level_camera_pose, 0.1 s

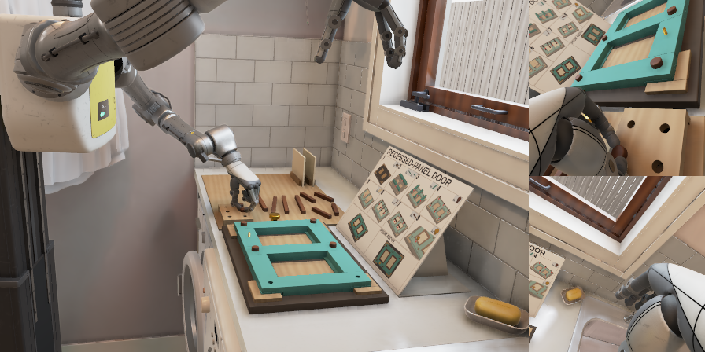R 156 32 841, 0 100 0, 100 0 -5, 104, tips 9 -10 133, 25 112 135, 7 113 135, -11 113 131. L -41 526 1408, 0 100 0, -83 0 56, 3, tips 17 -37 122, 19 -66 123, 7 -47 73, -11 -43 65. Base. Camera 560, 1 28 96, 100 -5 0
R539508460500600500600500495104t500500500i500500500m500500500r500500500 L490631602500600500417500556003t500500500i500500500m500500500r500500500 B500500500

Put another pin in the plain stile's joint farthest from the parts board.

L490630602500600500417500556000t500495498i500505498m500500497r500499497
